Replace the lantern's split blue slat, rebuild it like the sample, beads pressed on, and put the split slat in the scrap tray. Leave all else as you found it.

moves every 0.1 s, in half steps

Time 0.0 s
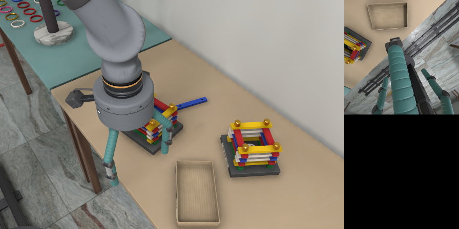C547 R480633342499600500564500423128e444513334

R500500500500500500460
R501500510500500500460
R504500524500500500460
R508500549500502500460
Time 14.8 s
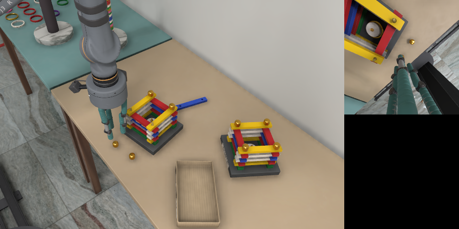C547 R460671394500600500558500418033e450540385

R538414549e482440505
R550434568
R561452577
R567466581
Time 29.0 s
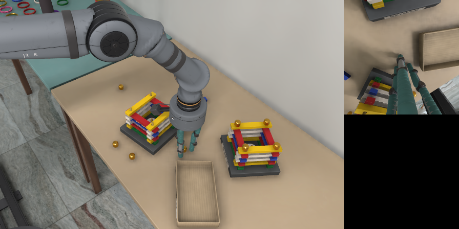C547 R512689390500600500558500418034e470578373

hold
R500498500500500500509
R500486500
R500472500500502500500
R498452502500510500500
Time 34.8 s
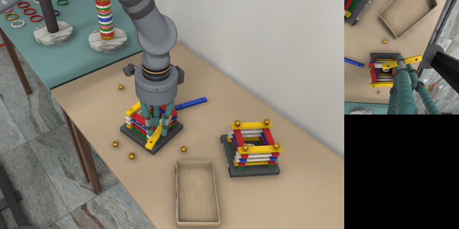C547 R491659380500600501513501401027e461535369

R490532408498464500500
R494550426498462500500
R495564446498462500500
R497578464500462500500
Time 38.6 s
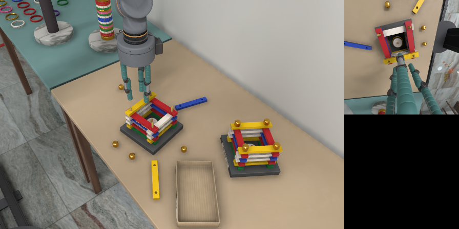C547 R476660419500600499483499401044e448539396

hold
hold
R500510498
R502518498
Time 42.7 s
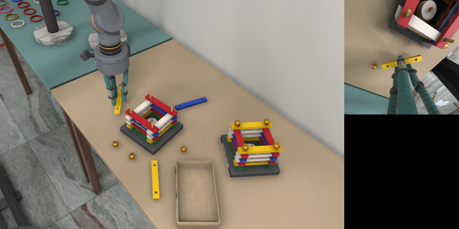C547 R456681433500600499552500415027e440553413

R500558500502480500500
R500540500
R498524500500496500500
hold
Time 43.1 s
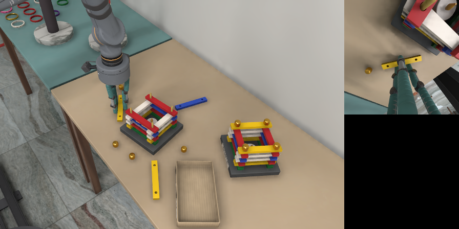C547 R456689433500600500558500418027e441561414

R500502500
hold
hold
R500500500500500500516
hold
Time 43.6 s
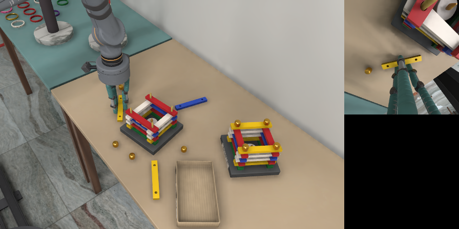C547 R456689433500600500558500418029e441561414

hold
hold
hold
hold
R500498500
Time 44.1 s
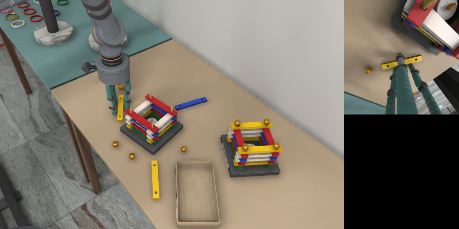C547 R456689433500600500558500418044e441561414

R500488500
R500472500500496500500
R502446496500486500500
R505426490500474500500
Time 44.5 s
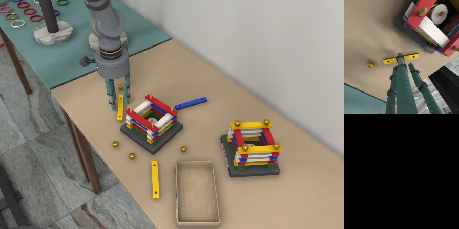C547 R456680433500600500564500423044e440555413

R514420479500468500500
R519428468500468500500
R525438462498466500500
R530450455498466500500
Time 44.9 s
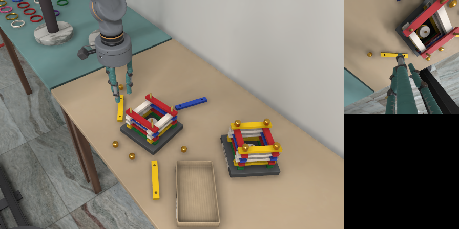C547 R461665426501600501581500442044e441541405

R534460451498466500500
R536468445498466500500
R541476438500466500500
R545484434500468500500
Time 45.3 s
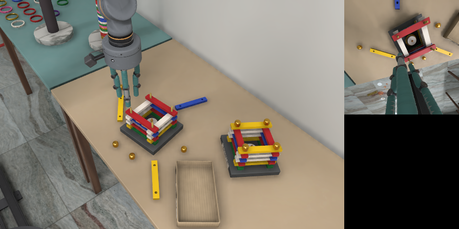C547 R469659413501600501593500464044e446534393

R548488430498468500500
R546496430498470500500
R534506451500478500500
R518514474500488500500
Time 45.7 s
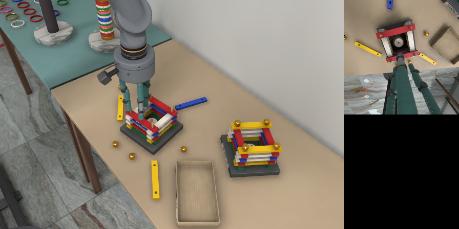C547 R478658401500600501599500483044e452534382

R507512493
R502508500
hold
hold
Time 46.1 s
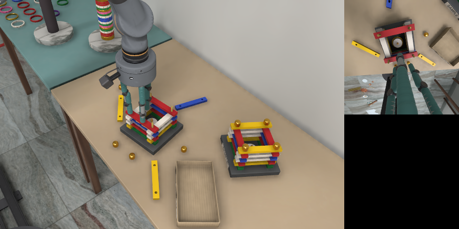C547 R478660400500600501599500484044e454535382

hold
hold
R498512502
R498524502498500500500
R500536502
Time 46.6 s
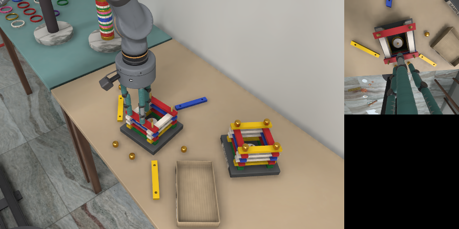C547 R478663401500600500599500484044e454537383

R502538500
R500530498
R500516500
R500508500
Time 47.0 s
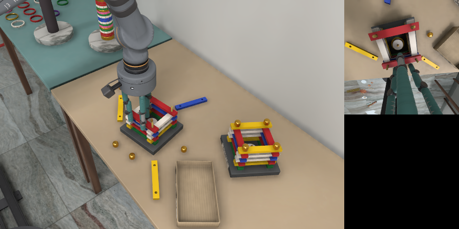C547 R478669401500600500599500484044e456542385

hold
hold
R500498500500500500475
hold
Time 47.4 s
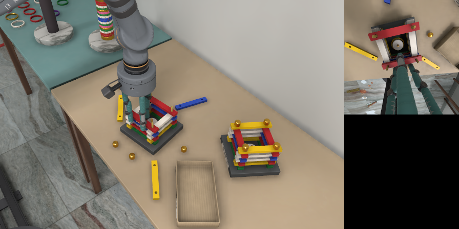C547 R478669401500600500599500484043e456543385

hold
hold
hold
hold
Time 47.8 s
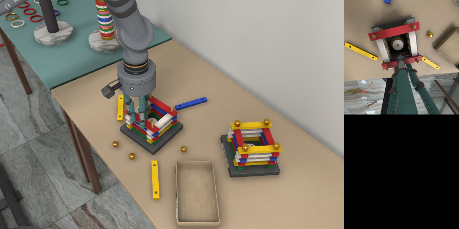C547 R478669401500600500599500484028e456543385

hold
hold
hold
R500490500
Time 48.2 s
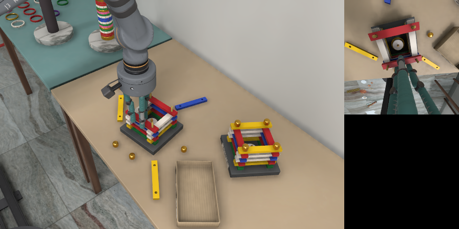C547 R478669401500600500599500484027e456543385

R500480500
R498470498
R500464500
R500468500
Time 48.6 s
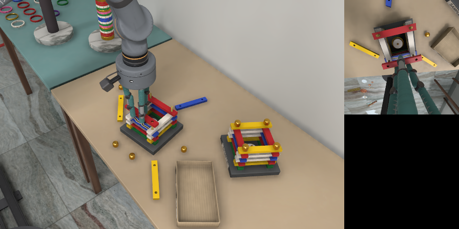C547 R478662401500600500599500484027e454538384

R500478500
R500488500
hold
hold
hold
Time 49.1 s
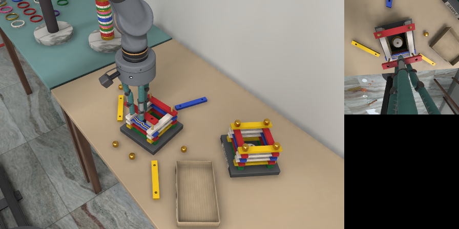C547 R478660401500600500599500484027e453535383

R486494505500504500500
R471490510500508500500
R453490516500516500500
R440494521500528500500
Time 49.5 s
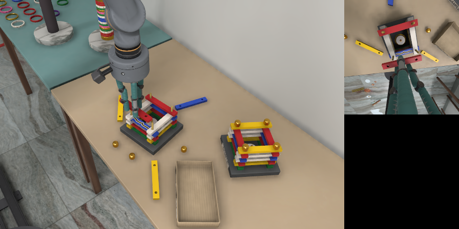C547 R472658403500600500597500477027e450533385

R424498526500534500500
R414506529500538502500
R418524527500538502500e465508543
R428542522500536502500
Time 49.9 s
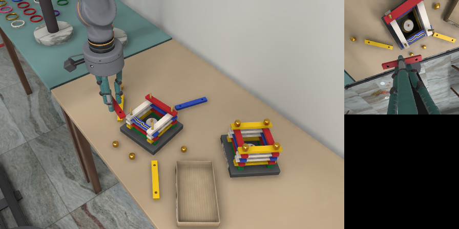C547 R455660409501600500587499451027e441531394

R447554516500536502500
R465562513502538500500
R479568508502536500500
R486572503500534500500
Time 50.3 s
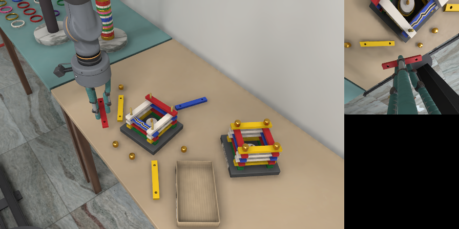C547 R446674411500600500571500429027e440542404

R492570503500530500500
R498566502502522500500e516562527
R500548502502512500500
R498528502
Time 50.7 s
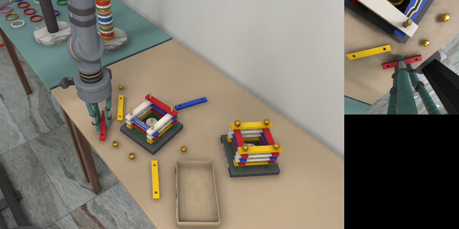C547 R445688412500600500558500418027e443555409

R500510500
hold
hold
R500502500
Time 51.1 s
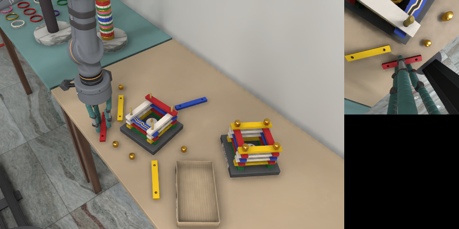C547 R445689412500600500558500418027e443556410

R500502500500500500516
hold
hold
hold
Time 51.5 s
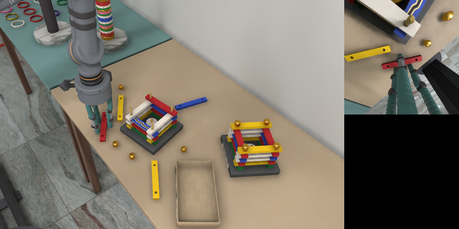C547 R445689412500600500558500418041e443556410

R500498500
R500488500
R500474500500498500500
R504448500500488500500
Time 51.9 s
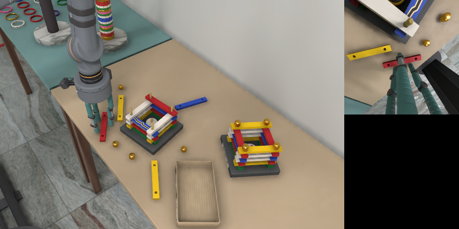C547 R445686412500600500558500419044e443554409

R512424501500476500500
R526416504500468500500
R543418504498466500500
R555432505498466500500
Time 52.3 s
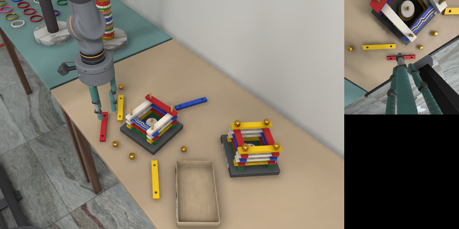C547 R450669412501600500574500433044e441538402

R563446507500466500500
R575460508500464500500
R583470511500464500500
R589480513498466500500
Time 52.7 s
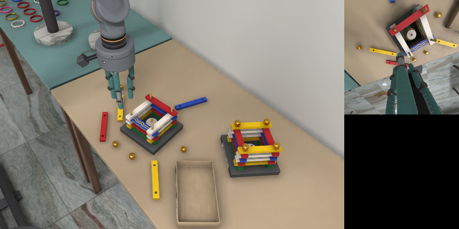C547 R466659414500600500589500455044e445534394

R597486512498466500500
R599492512500468500500
R595498510502472498500
R571506510502478498500
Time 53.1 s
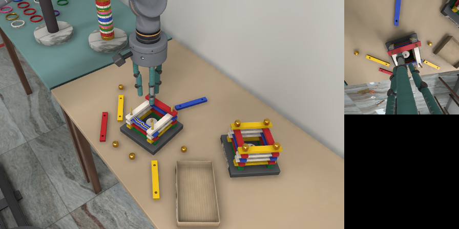C547 R487657417499600500597501478044e454543391

R541512509500488498500
R518512504500494498500
R506510503
hold
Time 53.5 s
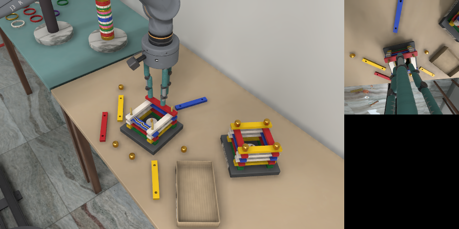C547 R492660418499600500599500484044e456549391

hold
hold
R498512500
R498524500
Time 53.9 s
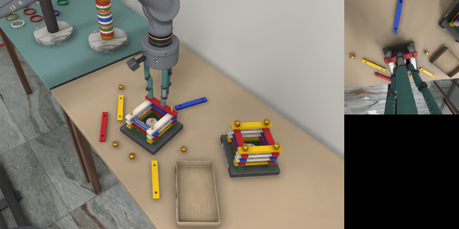C547 R492661418500600500599500484044e456549391

R500536500
R502538502
R500530500
R500518500
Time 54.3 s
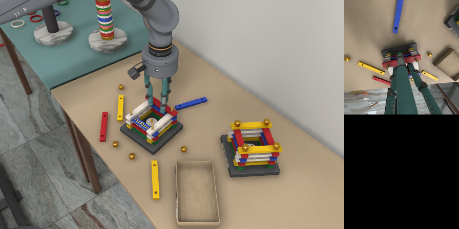C547 R492668418500600500599500484044e458555392

hold
hold
hold
R500500500500500500475
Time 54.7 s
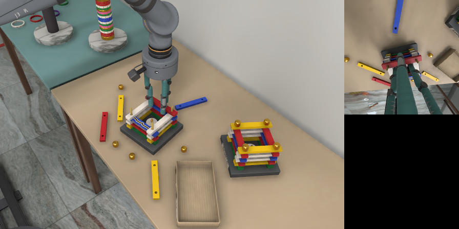C547 R492669418500600500599500484044e458555392

hold
hold
hold
hold
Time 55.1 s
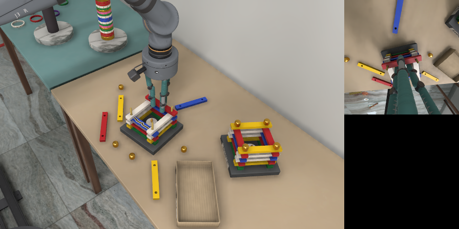C547 R492669418500600500599500484028e458555392

hold
hold
hold
hold
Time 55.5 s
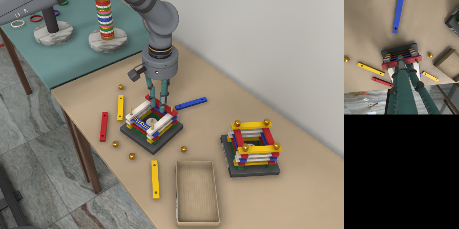C547 R492669418500600500599500484027e458555392

R500490500
R500480500
R498470500
R500464500
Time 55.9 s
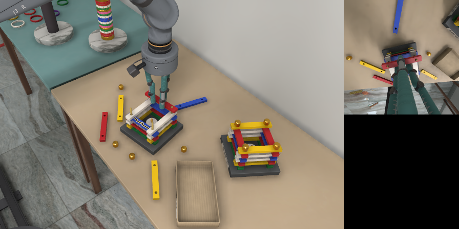C547 R492664418500600500599500484027e457552392

R500466500
R500474500
R500488500
hold
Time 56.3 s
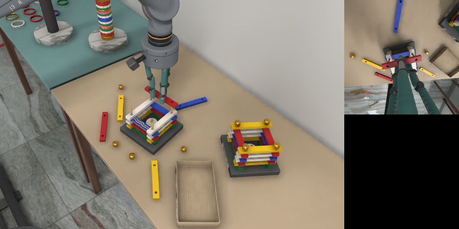C547 R492660418500600500599500484027e456548391

R500500500
hold
R498498502500502500500
R493490509500504500500
R484482519500508500500
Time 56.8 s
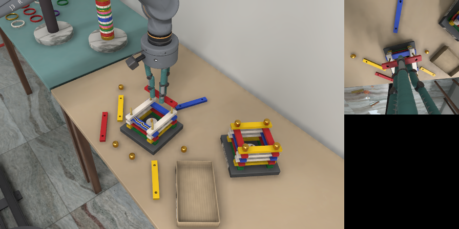C547 R492659419500600500598500482027e456548391

R469482539500518500500
R456488554500528500500
R446494569500534500500
R438500577500536500500
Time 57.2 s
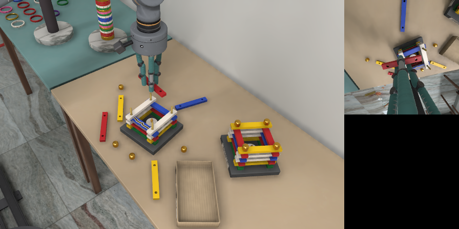C547 R485656428500600500594500467027e449545399

R438516577500536500500
R444532571502536500500
R456552554502538500500
R471568539502538500500
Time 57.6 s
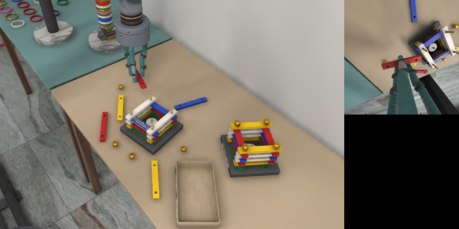C547 R470663445500600499579499439027e441551411

R482586524502538500500
R491594515502536500500
R497588506502528500500
R500572500502520500500
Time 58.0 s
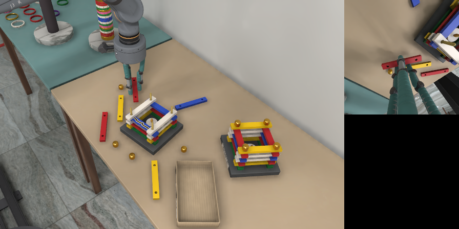C547 R467682448500600499561500421027e441567416

R502546500
R502526500
R502510500
hold
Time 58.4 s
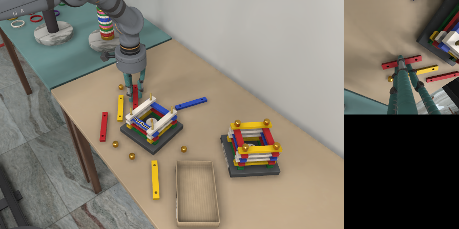C547 R468689448500600500558500418027e441574416

hold
hold
R500500500500500500516
hold
hold
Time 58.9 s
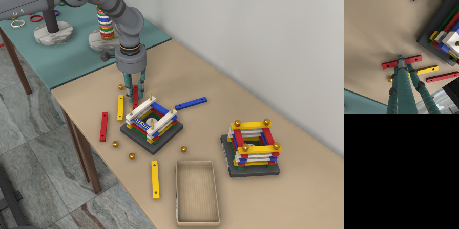C547 R468689448500600500558500418036e441574416

hold
hold
hold
R500490500500502500500
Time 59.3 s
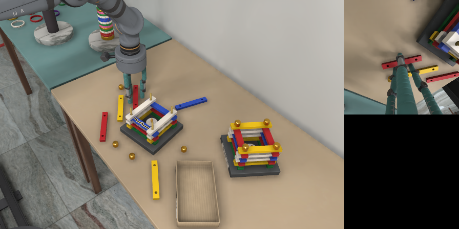C547 R468689448500600500558500418044e441574416

R500476500500504500500
R502454496500512500500
R501432492500524500500
R505420484500534500500
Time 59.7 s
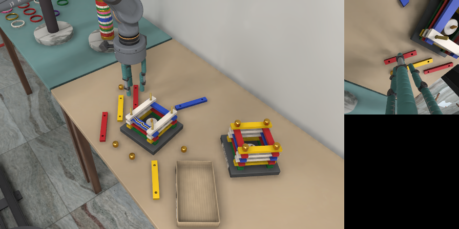C547 R468677447501600501547501411044e441564415

R506424475498538500500
R509434465498538502500
R510446457500536502500
R516454447500538500500
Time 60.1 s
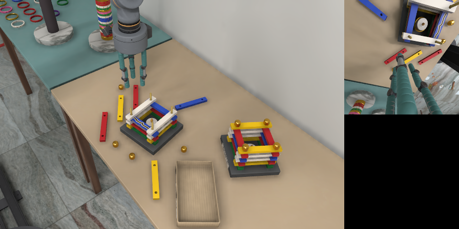C547 R470663439501600501519501402044e442548410

R517462440498538500500
R518472432498536502500
R522480424498536502500
R520492428500532502500
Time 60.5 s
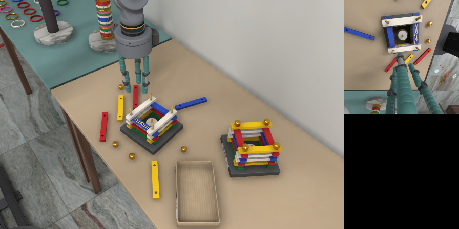C547 R475658424500600501491501400044e445539400

R514506449500522500500
R508514471498512500500
R501512492
R500506500
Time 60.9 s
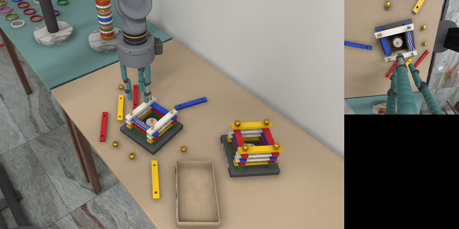C547 R476660419500600500483500401044e448539396

hold
R500500500
hold
hold
R500514500
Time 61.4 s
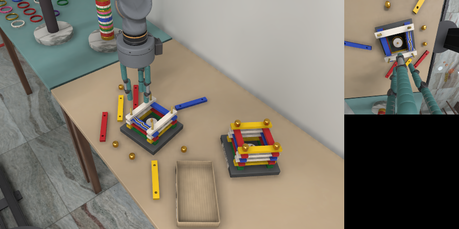C547 R476660419500600500484500401044e448539397

R500532500
R500544502
R500548502
R500538500
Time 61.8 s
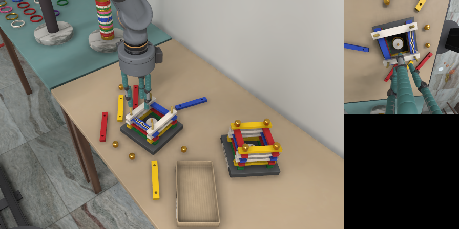C547 R476669419500600500484500401044e450546399

R500522500
R500508500
R500502500
hold
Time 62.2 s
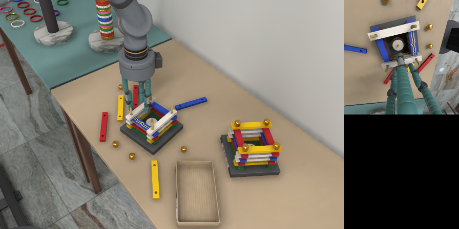C547 R476672419500600500484500401044e451548399

R500500500500500500475
hold
hold
hold
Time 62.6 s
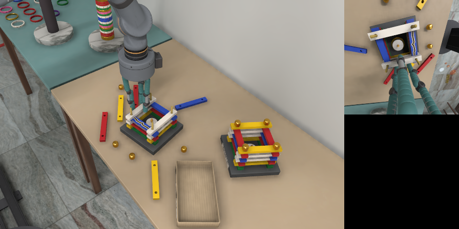C547 R476672419500600500484500401029e451548399

hold
hold
hold
hold
